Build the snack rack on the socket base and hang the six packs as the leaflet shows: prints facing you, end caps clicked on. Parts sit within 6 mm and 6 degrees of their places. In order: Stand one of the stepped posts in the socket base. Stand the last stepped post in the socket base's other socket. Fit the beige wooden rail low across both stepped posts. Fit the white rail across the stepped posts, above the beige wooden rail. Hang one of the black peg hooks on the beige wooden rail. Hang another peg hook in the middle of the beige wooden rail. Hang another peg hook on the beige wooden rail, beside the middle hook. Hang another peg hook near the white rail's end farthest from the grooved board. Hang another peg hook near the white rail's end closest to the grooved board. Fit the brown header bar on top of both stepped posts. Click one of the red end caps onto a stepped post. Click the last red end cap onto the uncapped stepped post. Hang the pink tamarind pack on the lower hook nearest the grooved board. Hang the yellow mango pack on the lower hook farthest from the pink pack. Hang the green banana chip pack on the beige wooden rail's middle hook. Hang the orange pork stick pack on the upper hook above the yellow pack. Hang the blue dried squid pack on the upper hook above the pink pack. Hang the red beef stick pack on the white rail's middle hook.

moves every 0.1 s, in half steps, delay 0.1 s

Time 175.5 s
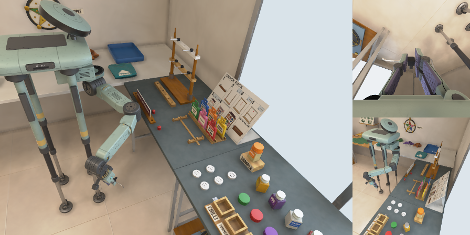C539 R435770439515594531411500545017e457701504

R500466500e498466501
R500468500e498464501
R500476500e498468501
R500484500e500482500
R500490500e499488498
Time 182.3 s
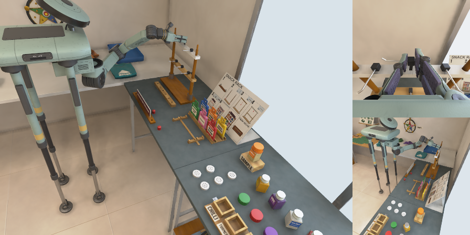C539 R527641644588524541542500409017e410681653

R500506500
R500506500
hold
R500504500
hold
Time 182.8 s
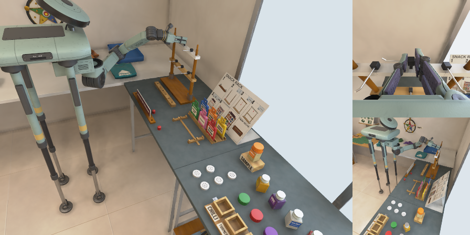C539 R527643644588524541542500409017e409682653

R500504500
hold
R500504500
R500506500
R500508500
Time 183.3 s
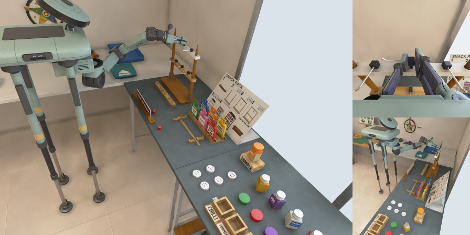C539 R527643644588523541542500409017e409682653

R501500502
hold
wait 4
R500500500
R500498500
hold
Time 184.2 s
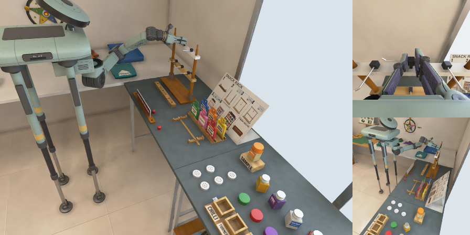C539 R527643644588524541542499409017e409682653

R503498501501500502500
R503498503
R503500501
R500502500
R500504500
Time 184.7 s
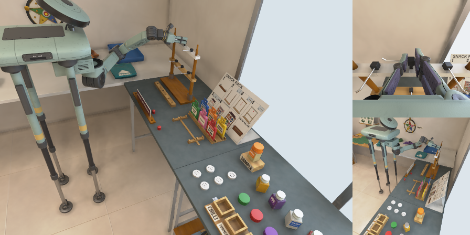C539 R528643644588524541542500409017e410682653

R500504500
hold
R500504500
R500504500
R500506500
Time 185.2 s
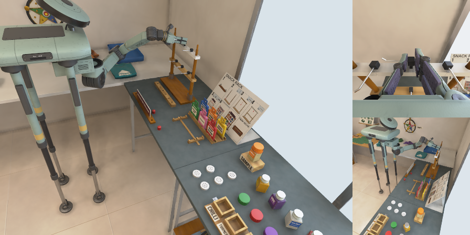C539 R528644644588524541542500409017e409682653

R500506500
R500508500
R500510500
R500510500
R500508500
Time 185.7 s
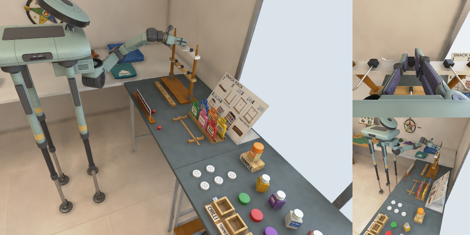C539 R528646644588524541542500409017e409684654

R500506500
R500506500
hold
hold
hold
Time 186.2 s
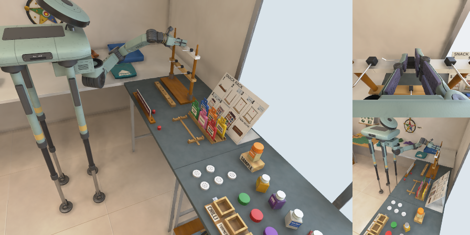C539 R528648644588524541542500409017e409685654

R500500500500500500510
hold
hold
hold
hold
hold
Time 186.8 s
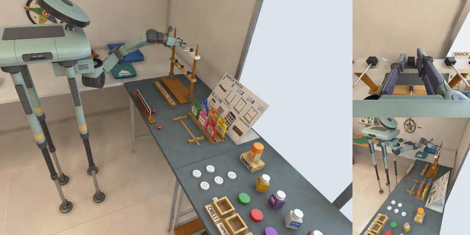C539 R528648644588524541542500409027e409685654

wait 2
R487496494
R474492488
R463490482500502500500
R459488481501506502509
R460478485503514507500
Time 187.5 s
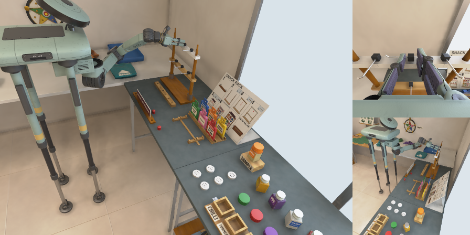C539 R522646641588524540541500409027e406685654

R464468490504524511500
R470456494505530513500
R475446495505534513500
R475442496505532513500
R480450499504526511500
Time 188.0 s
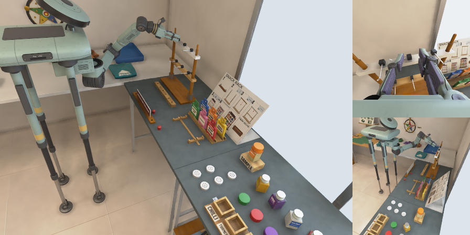C539 R514637639592532522521507402036e399680655

R487464499503520507500
R493480498501514504500
R497490499501506502500
hold
R500500500
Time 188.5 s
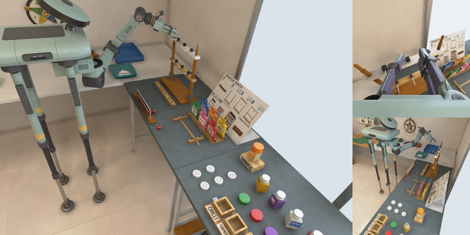C539 R511628638593537508504510401036e399675654

hold
hold
hold
B503500500
B513500500
B528500500
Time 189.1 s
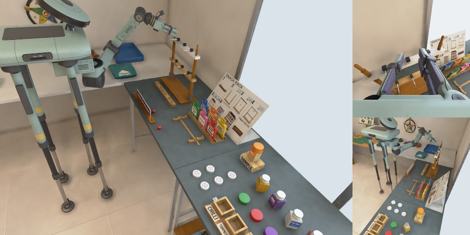C539 R511628639593537508505510401036e400675654

B541500500
B553500500
B560500500
B561500500
B559500500
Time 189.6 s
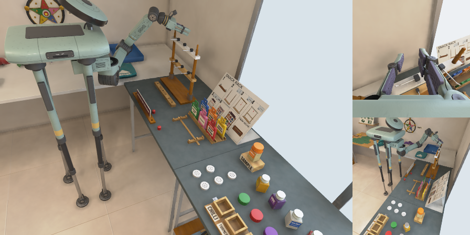C539 R535629650592537508505510401036e420675664

B555500500
B548500500
B535500500
B521500501
hold
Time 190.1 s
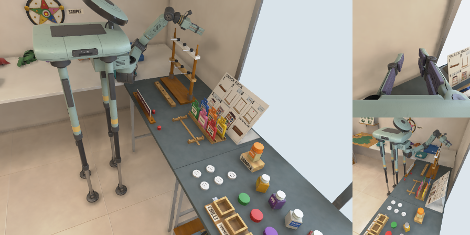C539 R558629660592537508505510401036e445675675

hold
hold
hold
hold
hold
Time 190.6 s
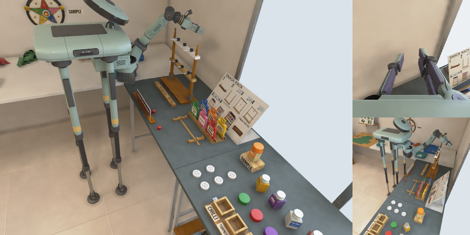C539 R557628660593537508505510401036e446675676

hold
R488500502501502502500
R477500506501508504500
R461498510503514507500
R451498512504522511500
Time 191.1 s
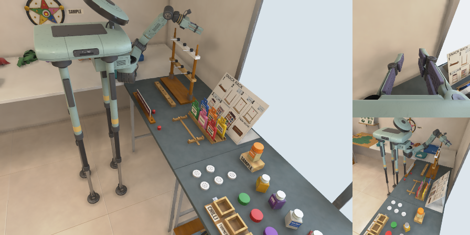C539 R554628661592539505501511401036e445675676

R448500511505528513500
R450502508506530515500
R453504505506534515500
R460504500506534515500
R465504498504534516500
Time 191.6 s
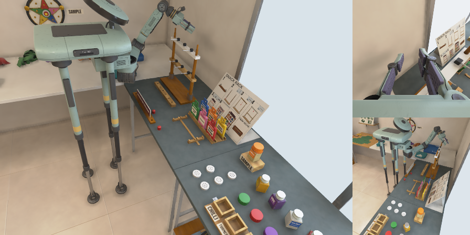C539 R542629663586549486476514404036e441675677

R468504495504534518500
R470506494506534515500
R472508493506534515500e515472494
R476510492506534515500e502464493
R478508491506534515500e501458491
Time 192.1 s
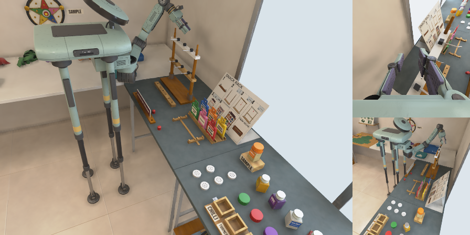C539 R532630662568562461443512419036e445671676

R479510491504534516500e505458490
R483512489504534516500e508460488
R485512488506532515500e512462487
R484514487506534515500e514462486
R489514487505530513500e512464487
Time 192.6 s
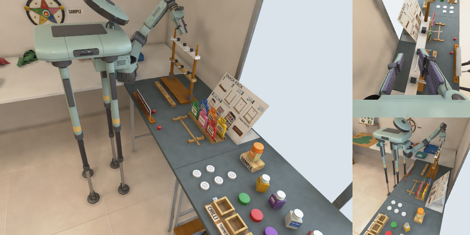C539 R527633659544572446419506441036e446660673

R494514489504526511500e508466486
R497510491503520509500e506468487
R500508494503512507500e502472489
R500504496501506504500e497484493
hold
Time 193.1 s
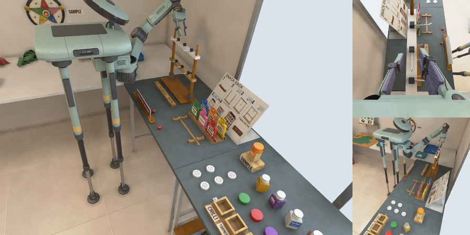C539 R526636657527577442409500458036e448652669

hold
hold
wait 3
R504512492
R506524483
R509532478499498498500
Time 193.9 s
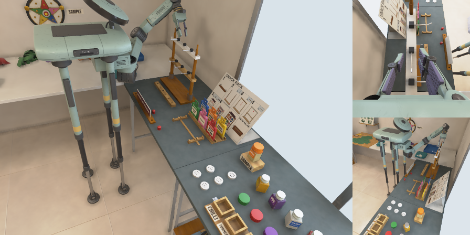C539 R526638655527577442409500458036e447651669

R509532478
R509528479
R508524482
R507520485
R505516490
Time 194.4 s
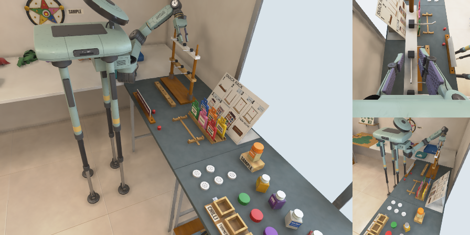C539 R529645650528576442410501457036e445657672

R502508495
R501502497
hold
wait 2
R500500500500500500464
hold
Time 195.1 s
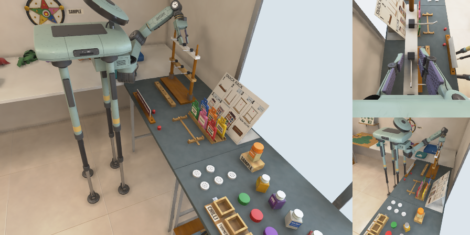C539 R529647649528576442410501457036e444659672

hold
hold
hold
hold
hold
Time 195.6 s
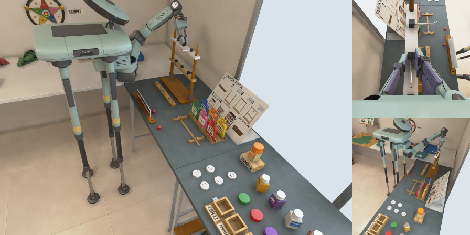C539 R529647649528576442410501457018e444659672

hold
hold
hold
R500486500
R500474500
R500470500503498501500
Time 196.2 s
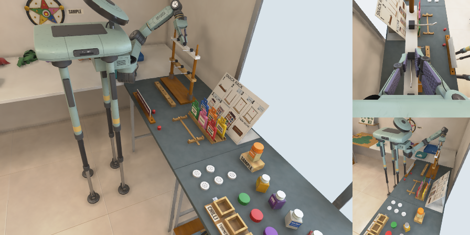C539 R529645649528576442410501457017e445658672

R500472500503496501500
R502480499507488502500
R502490499511478502500
R502494499513472501500
R500494500515468501500
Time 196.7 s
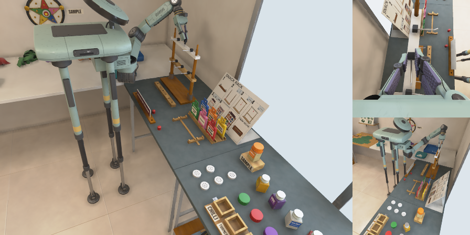C539 R530640649532580449414502449017e444652670

R500494500517466500500e456464484
R501492497516466498500
R500492496514466497500
R499494496514466497500e468482488
R499496496511466496500e479494495
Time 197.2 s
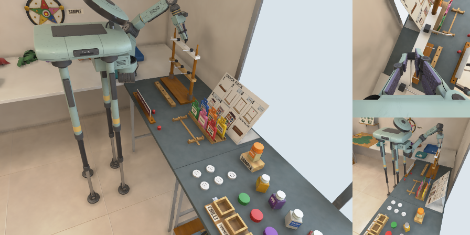C539 R530638648546585475436512424017e433643666

R500496494511466494500e485502499
R500496494508464493500e488504502
R498496494505464492500e490504502
R496496495503464490500e490506502
R496498495501464491500
